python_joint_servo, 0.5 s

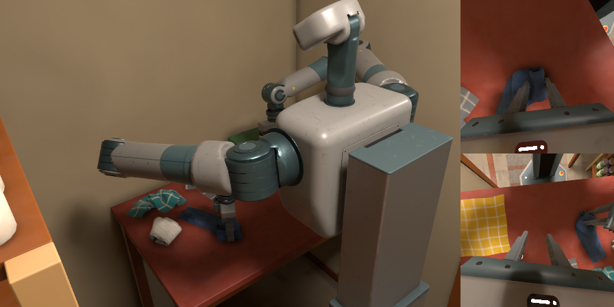R joints 93 41 -104 123 -85 77 -84, 450 -160 192, -17 5 -98, 27 96 0, 50. L joints 82 26 -124 125 -128 64 -10, 424 98 20, 11 -6 -99, -85 51 -12, 41. Torso joints 796. Base. Camera -520 660 980, 73 -46 -50, -56 -82 -7
right.servo_j([1.616, 0.711, -1.817, 2.151, -1.486, 1.346, -1.465])
right.gripper.move(0.050)
left.servo_j([1.424, 0.462, -2.165, 2.188, -2.239, 1.118, -0.170])
left.gripper.move(0.041)
torso.move(0.796)
base.move(0.000, 0.000, 0.000)

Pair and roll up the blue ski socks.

left.servo_j([1.432, 0.446, -2.157, 2.151, -2.191, 1.103, -0.203])
left.gripper.move(0.029)
